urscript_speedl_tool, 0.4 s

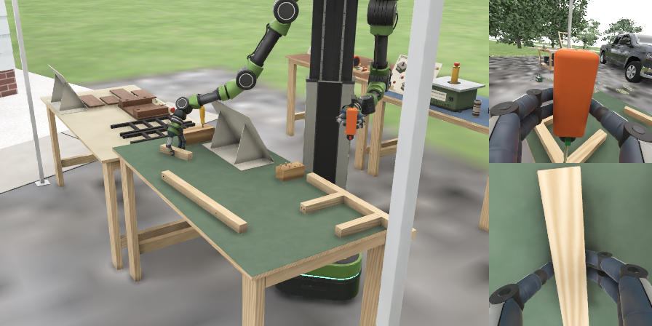R -346 990 2567, 0 100 1, 63 0 78, 31, tips 0 -25 145, 12 24 146, -12 24 147. L 444 694 2120, -16 9 -98, -99 1 16, 35, tips 0 27 145, 12 -25 146, -12 -25 145. Base. Camera 1815, 0 38 92, 100 0 0

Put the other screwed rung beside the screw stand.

speedl(in_tool([0.002, 0.000, -0.094, 0.00, 0.00, 0.00]), a=5) # right
rq_move(222) # right
set_thumb([0.000, 0.000, 0.000]) # right
set_index([0.000, 0.000, 0.000]) # right
set_middle([0.000, 0.000, 0.000]) # right
speedl(in_tool([0.000, 0.000, 0.000, 0.00, 0.00, 0.00]), a=5) # left
rq_move(214) # left
set_thumb([0.000, 0.000, 0.000]) # left
set_index([0.000, 0.000, 0.000]) # left
set_middle([0.000, 0.000, 0.000]) # left
set_base([0.000, 0.000, 0.000])
